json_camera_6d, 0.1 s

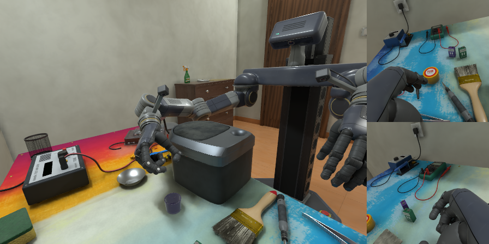R -25 107 403, 69 68 -25, -53 24 -82, 21, tips 17 22 108, 17 73 109, 6 43 74, -10 40 66, -22 39 59. L 297 89 359, -32 88 36, 53 -15 84, 96, tips 15 12 123, 21 -106 124, 4 -106 125, -13 -107 122, -28 -104 102. Camera 332, -6 -96 -29
{"right": {"position": [-0.025, 0.107, 0.403], "rotation": [0.493, -0.698, -0.519, -0.526, 0.236, -0.817], "gripper": 0.021, "thumb": [0.017, 0.022, 0.108], "index": [0.017, 0.073, 0.109], "middle": [0.006, 0.043, 0.074], "ring": [-0.010, 0.040, 0.066], "little": [-0.022, 0.039, 0.059]}, "left": {"position": [0.297, 0.089, 0.359], "rotation": [-0.786, -0.457, 0.417, 0.529, -0.147, 0.836], "gripper": 0.096, "thumb": [0.015, 0.012, 0.123], "index": [0.021, -0.106, 0.124], "middle": [0.004, -0.106, 0.125], "ring": [-0.013, -0.107, 0.122], "little": [-0.028, -0.104, 0.102]}}

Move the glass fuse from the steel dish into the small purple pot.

{"right": {"position": [-0.021, 0.057, 0.399], "rotation": [0.517, -0.672, -0.530, -0.501, 0.263, -0.824], "gripper": 0.048, "thumb": [0.015, 0.001, 0.124], "index": [0.015, 0.097, 0.125], "middle": [0.006, 0.043, 0.074], "ring": [-0.010, 0.040, 0.065], "little": [-0.022, 0.039, 0.059]}, "left": {"position": [0.297, 0.089, 0.359], "rotation": [-0.786, -0.457, 0.417, 0.528, -0.146, 0.836], "gripper": 0.096, "thumb": [0.015, 0.012, 0.123], "index": [0.021, -0.106, 0.124], "middle": [0.004, -0.106, 0.125], "ring": [-0.013, -0.107, 0.122], "little": [-0.028, -0.104, 0.102]}}
